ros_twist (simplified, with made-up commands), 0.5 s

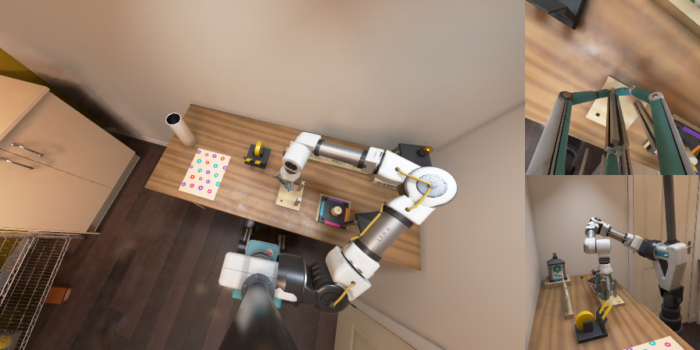R 438 -56 908, 0 0 -100, -10 -100 0, 13, tips 0 -11 198, 12 6 199, -12 7 199. Base. Camera 147 5 1747, 35 7 -93, 19 -98 0

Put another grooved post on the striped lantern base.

twist: {linear: {x: -0.010, y: -0.071, z: 0.206}, angular: {x: -0.02, y: 0.00, z: 0.00}}
gripper: {position: 0.000}
thumb: {thumb_x: 0.000, thumb_y: 0.000, thumb_z: 0.000}
index: {index_x: 0.000, index_y: 0.000, index_z: 0.000}
middle: {middle_x: 0.000, middle_y: 0.000, middle_z: 0.000}
cmd_vel: {linear: {x: 0.000, y: 0.000}, angular: {z: 0.000}}
